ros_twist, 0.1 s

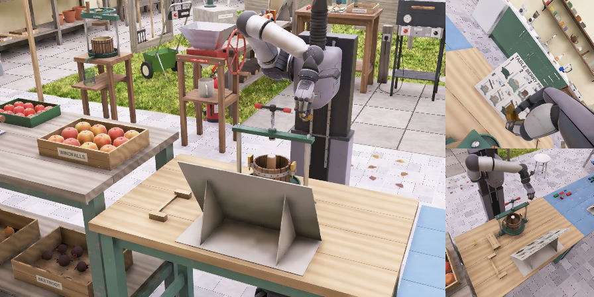R 458 85 338, 0 0 -100, 100 -1 0, 5, tips 13 28 105, 13 54 105, 6 37 57, -9 35 50. Base. Camera 2024 546 938, -82 -40 -40, -43 90 -2

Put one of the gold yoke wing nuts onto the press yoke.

twist: {linear: {x: -0.006, y: 0.002, z: 0.002}, angular: {x: 0.00, y: 0.00, z: 0.00}}
gripper: {position: 0.000}
thumb: {thumb_x: 0.000, thumb_y: 0.000, thumb_z: 0.000}
index: {index_x: 0.000, index_y: 0.000, index_z: 0.000}
middle: {middle_x: 0.000, middle_y: 0.000, middle_z: 0.000}
ring: {ring_x: 0.000, ring_y: 0.000, ring_z: 0.000}
cmd_vel: {linear: {x: -0.126, y: 0.001}, angular: {z: 0.00}}
